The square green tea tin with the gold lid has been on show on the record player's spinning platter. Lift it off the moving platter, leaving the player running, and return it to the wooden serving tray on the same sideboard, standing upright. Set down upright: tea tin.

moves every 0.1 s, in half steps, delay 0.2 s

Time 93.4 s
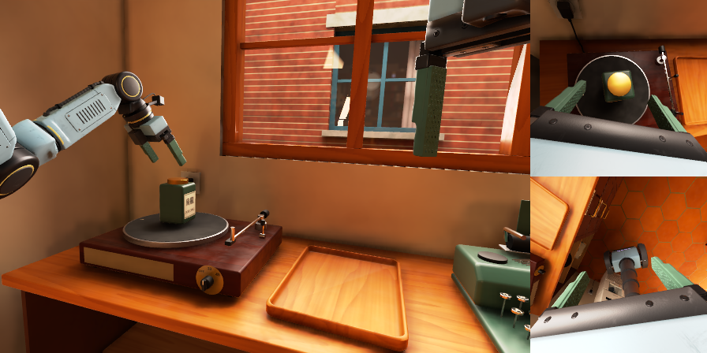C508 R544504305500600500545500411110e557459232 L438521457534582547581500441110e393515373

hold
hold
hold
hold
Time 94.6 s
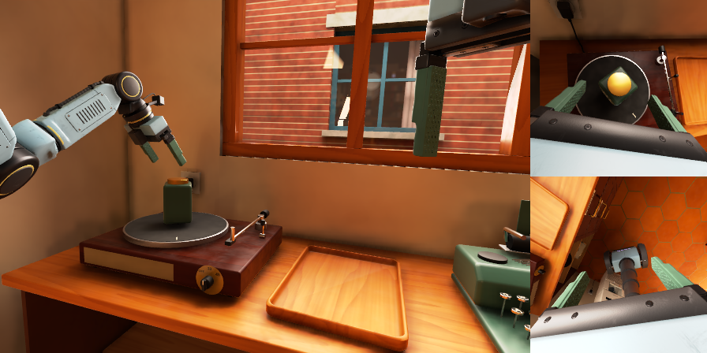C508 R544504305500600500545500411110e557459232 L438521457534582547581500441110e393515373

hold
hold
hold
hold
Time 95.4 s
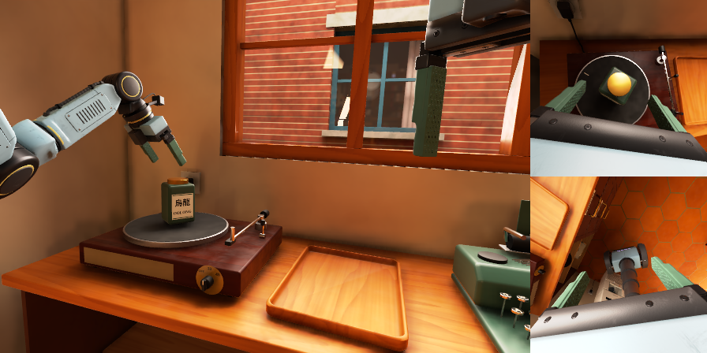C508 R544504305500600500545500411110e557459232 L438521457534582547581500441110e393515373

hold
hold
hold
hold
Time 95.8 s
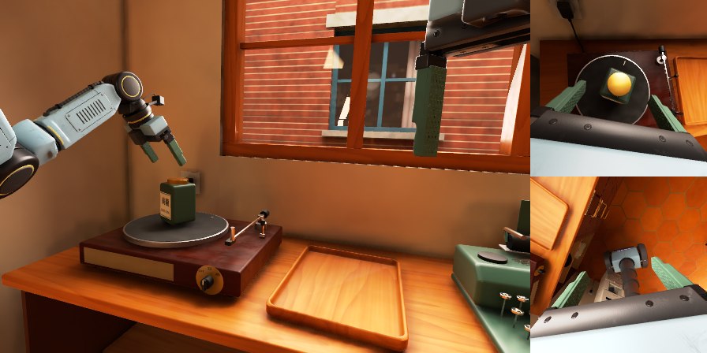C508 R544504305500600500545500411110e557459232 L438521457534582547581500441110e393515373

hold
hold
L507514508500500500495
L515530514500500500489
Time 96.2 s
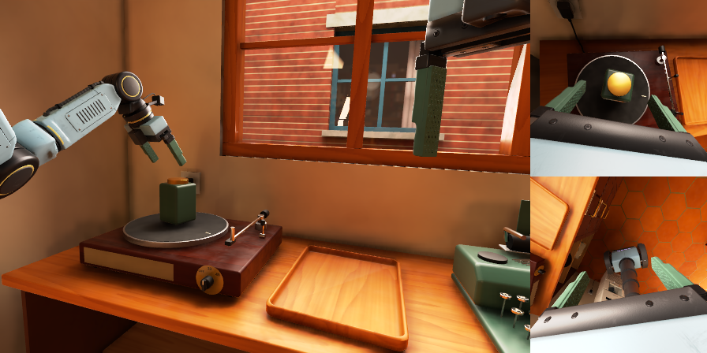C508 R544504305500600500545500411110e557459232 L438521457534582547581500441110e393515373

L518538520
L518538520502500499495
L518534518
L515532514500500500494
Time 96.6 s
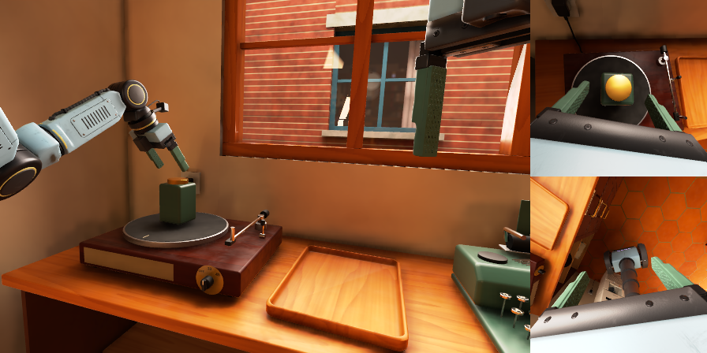C508 R545504305500600500545500411110e557459232 L441528460534582546581500441094e395516373

L510524512
L507514508
L504506505
hold
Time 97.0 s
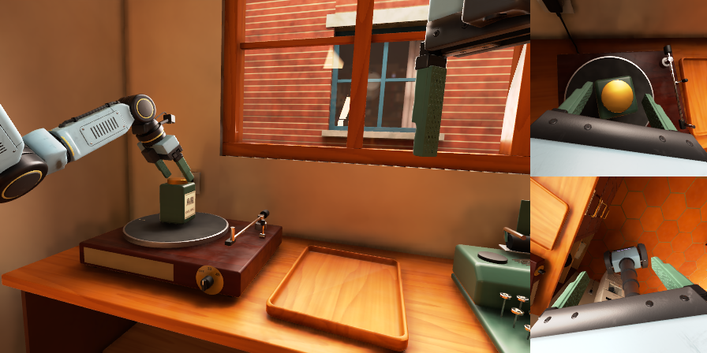C508 R545504305500600500545500411110e557459232 L444534463534582547581500441088e396516374

hold
L499500498500500500460
L499500498500500500460
L500500500500500500460
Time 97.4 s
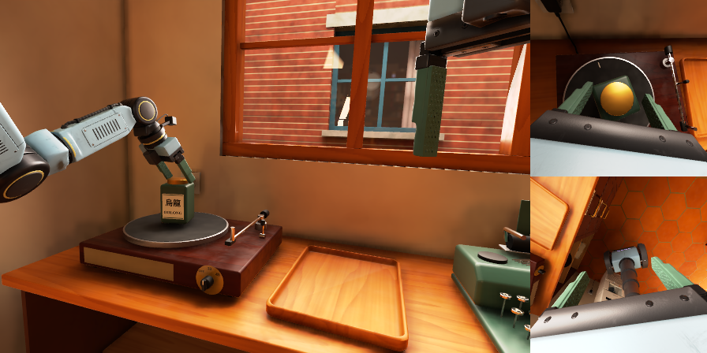C508 R545504305500600500545500411110e557459232 L444534463534582547581500441088e396516374

L500500500500500500460
L500500500500500500460
L500500500500500500490
L500498500500500500490
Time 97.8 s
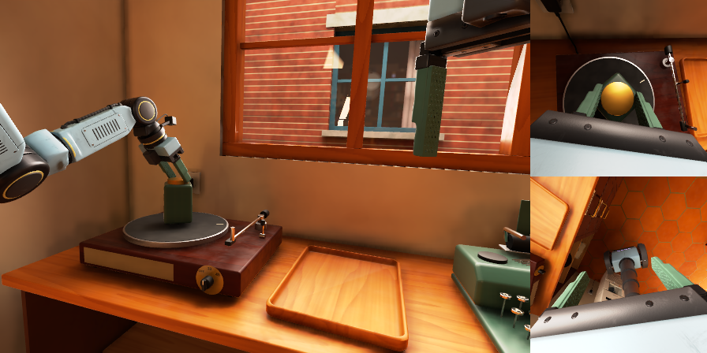C508 R544504305500600500545500411110e557459232 L444534463534582547581500441056e396516374

L500488500500500500490
L500476500
L502460499
L500454500
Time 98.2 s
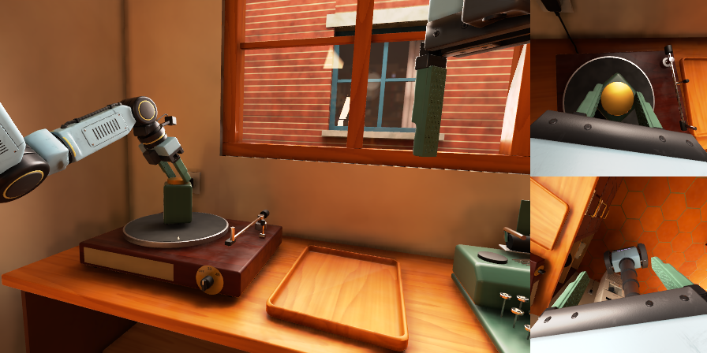C508 R544504305500600500545500411110e557459232 L444533463534582546581500441056e396515375

L500456500
L500466500
L500480500
hold
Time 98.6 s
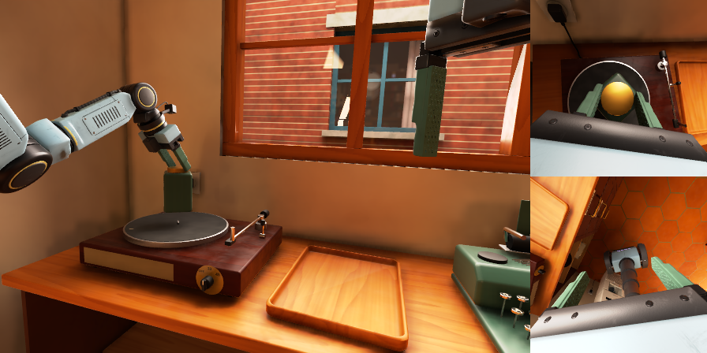C508 R544504305500600500545500411110e557459232 L444524463534582547581500441056e396512377

hold
hold
hold
hold
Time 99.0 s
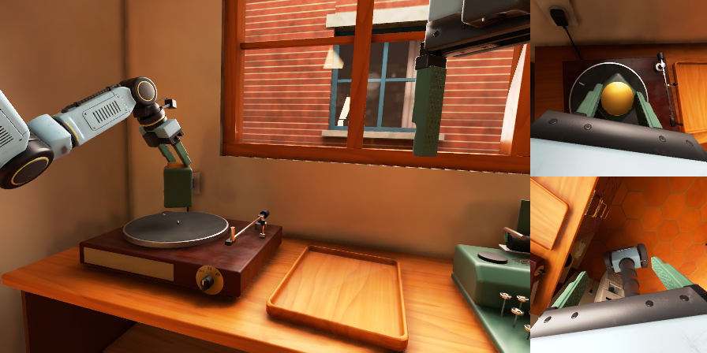C508 R544504305500600500545500411110e557459232 L444523463534582547581500441056e396511377

hold
hold
hold
hold
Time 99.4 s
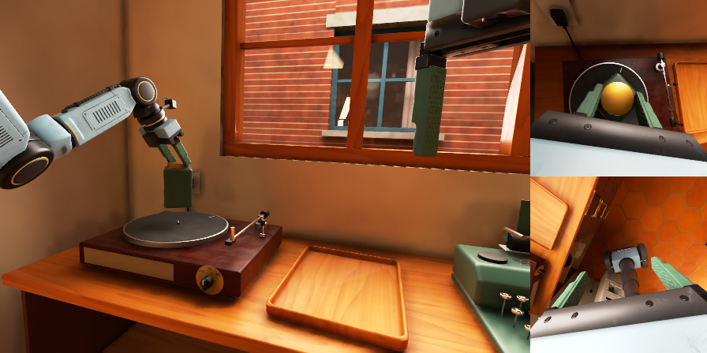C508 R544504305500600500545500411110e557459232 L444523463534582547581500441056e396511377

hold
hold
hold
hold
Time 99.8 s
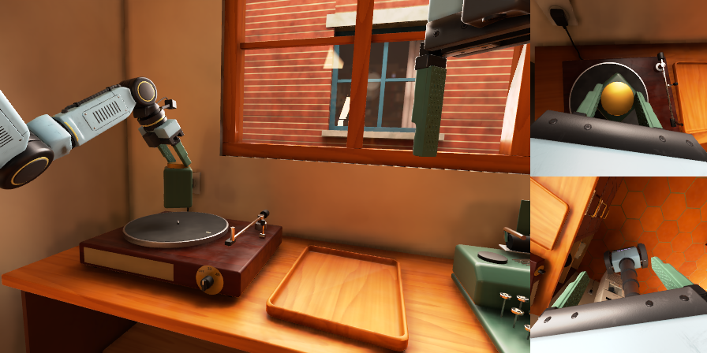C508 R544504305500600500545500411110e557459232 L444523463534582547581500441056e396511377

hold
hold
hold
hold
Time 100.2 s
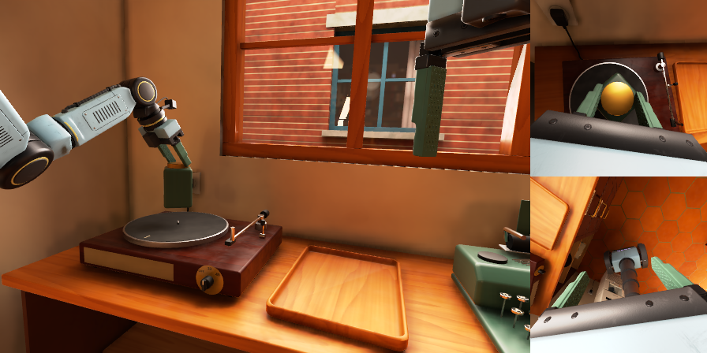C508 R544504305500600500545500411110e557459232 L444523463534582547581500441056e396511377

hold
hold
hold
hold
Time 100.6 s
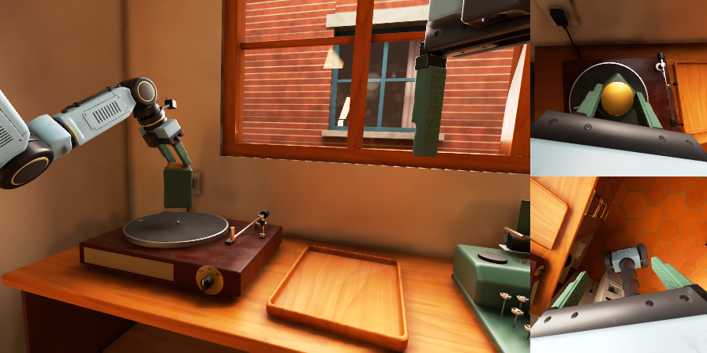C508 R544504305500600500545500411110e557459232 L444523463534582547581500441056e396511377

hold
hold
hold
hold
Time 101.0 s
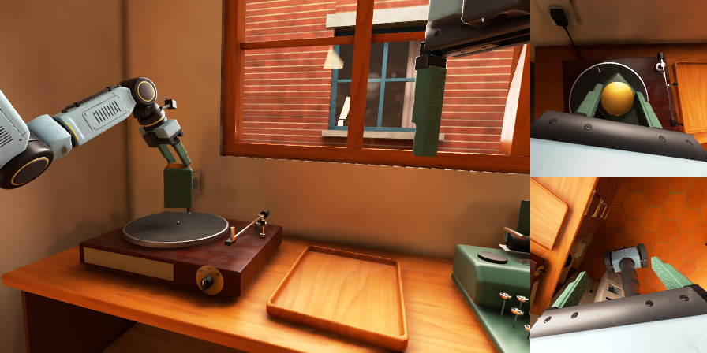C508 R544504305500600500545500411110e557459232 L444523463534582547581500441056e396511377

hold
hold
hold
hold
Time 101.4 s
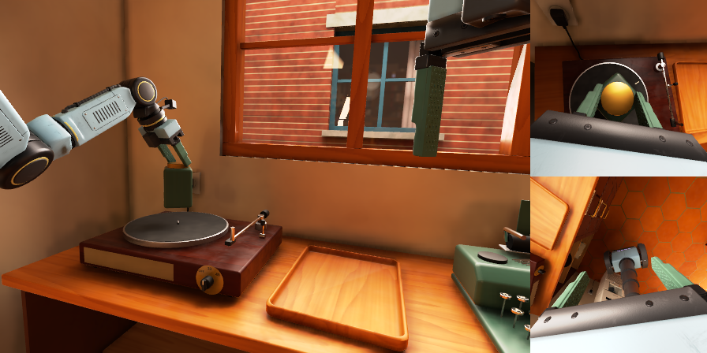C508 R544504305500600500545500411110e557459232 L444523463534582547581500441056e396511377

hold
hold
hold
hold
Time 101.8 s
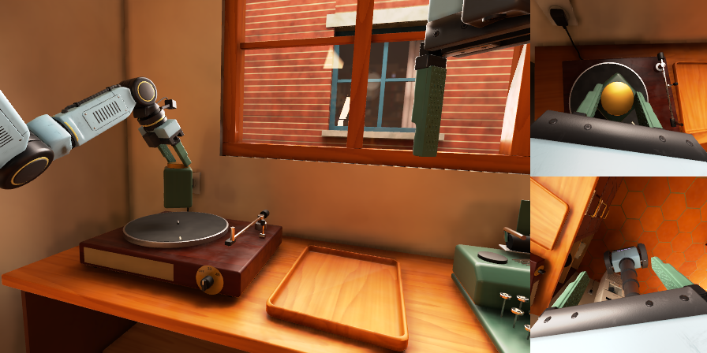C508 R544504305500600500545500411110e557459232 L444523463534582547581500441056e396511377

hold
hold
hold
hold
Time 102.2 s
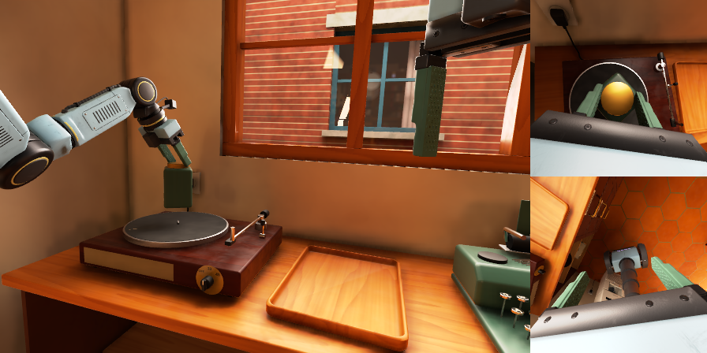C508 R544504305500600500545500411110e557459232 L444523463534582547581500441056e396511377

hold
hold
hold
hold
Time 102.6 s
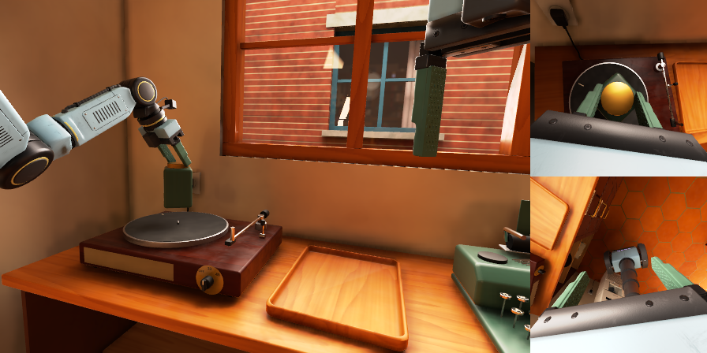C508 R544504305500600500545500411110e557459232 L444523463534582547581500441056e396511377

hold
hold
hold
hold
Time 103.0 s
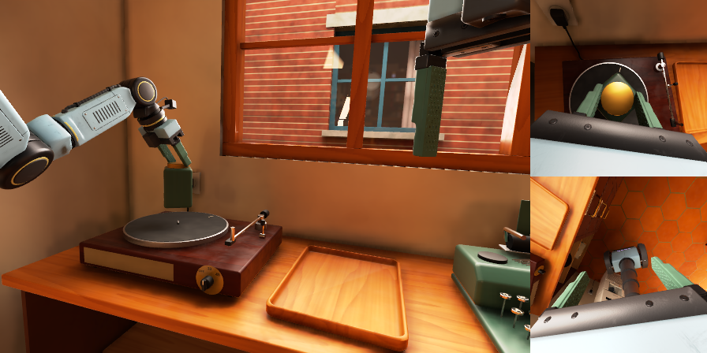C508 R544504305500600500545500411110e557459232 L444523463534582547581500441056e396511377

hold
hold
hold
hold
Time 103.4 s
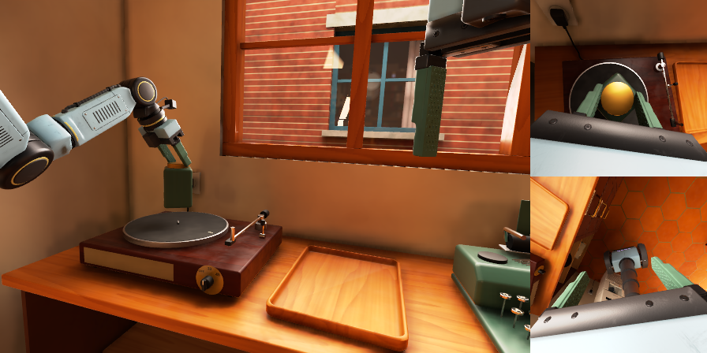C508 R544504305500600500545500411110e557459232 L444523463534582547581500441056e396511377

hold
hold
hold
hold
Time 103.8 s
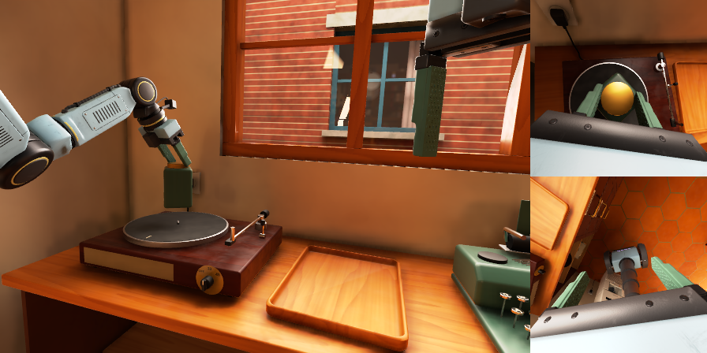C508 R544504305500600500545500411110e557459232 L444523463534582547581500441056e396511377

hold
hold
hold
hold
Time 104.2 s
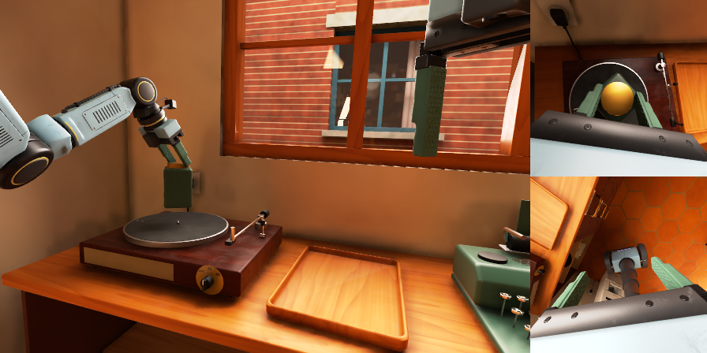C508 R544504305500600500545500411110e557459232 L444523463534582547581500441056e396511377

hold
hold
hold
hold
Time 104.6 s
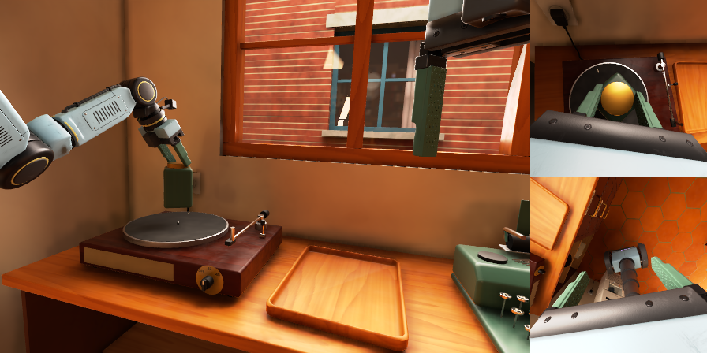C508 R544504305500600500545500411110e557459232 L444523463534582547581500441056e396511377

hold
hold
hold
hold
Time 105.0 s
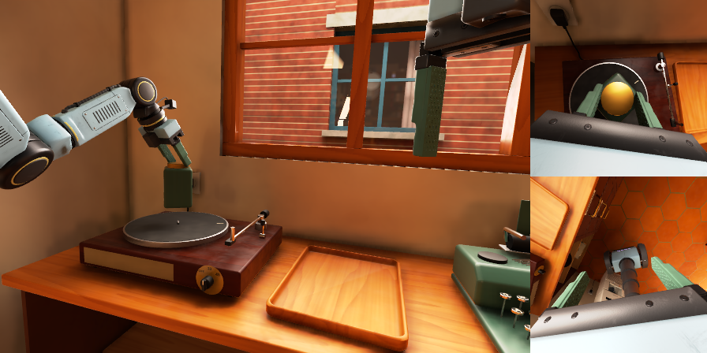C508 R544504305500600500545500411110e557459232 L444523463534582547581500441056e396511377

hold
hold
hold
hold
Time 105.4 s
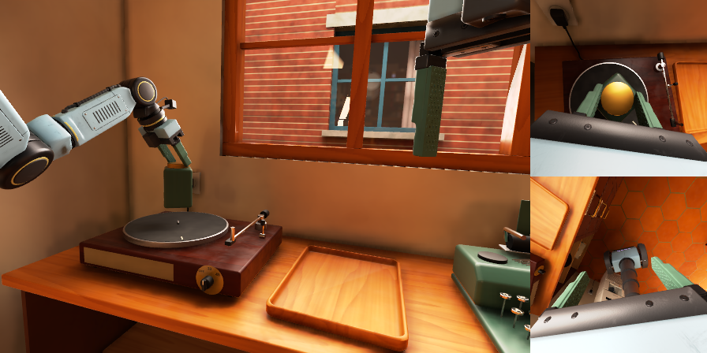C508 R544504305500600500545500411110e557459232 L444523463534582547581500441056e396511377

hold
hold
hold
hold
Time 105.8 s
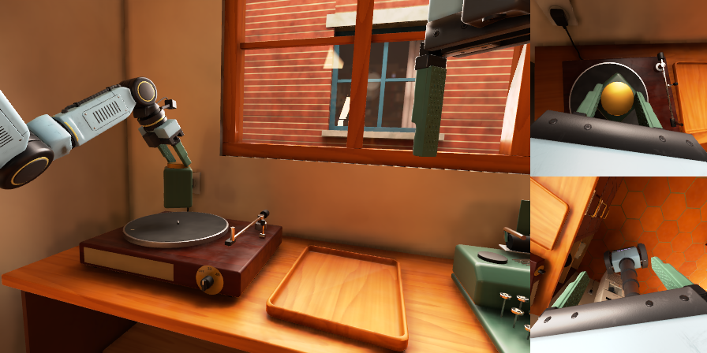C508 R544504305500600500545500411110e557459232 L444523463534582547581500441056e396511377

hold
hold
hold
hold
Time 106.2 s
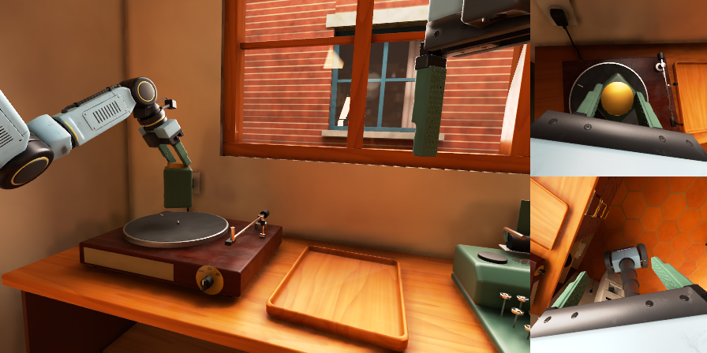C508 R544504305500600500545500411110e557459232 L444523463534582547581500441056e396511377

hold
hold
hold
hold
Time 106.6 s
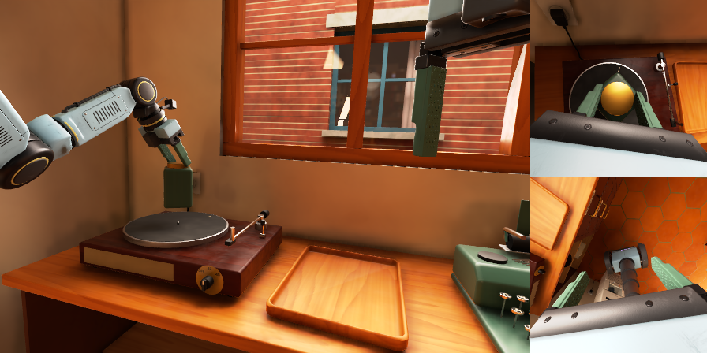C508 R544504305500600500545500411110e557459232 L444523463534582547581500441056e396511377

hold
hold
hold
L515492493
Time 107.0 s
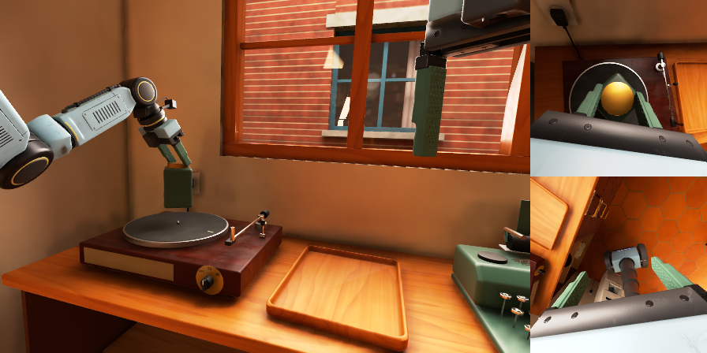C508 R544504305500600500545500411110e557459232 L444523463534582547581500441056e396511377

L530486487502502499500
L549480481
L563478475
L578476468e511478516
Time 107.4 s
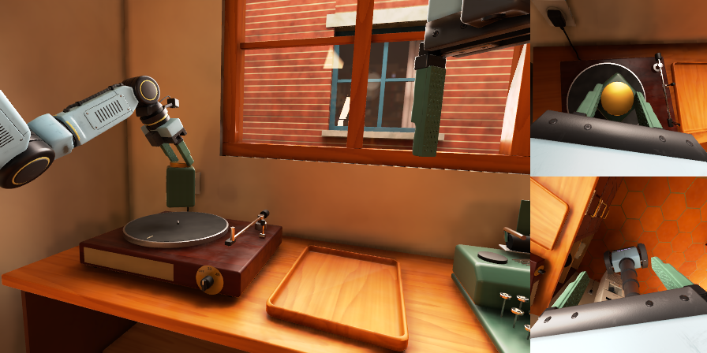C508 R544504305500600500545500411110e557459232 L448521461534581547580500441056e397511378

L590478465
L597482462
L599486460
L599490460
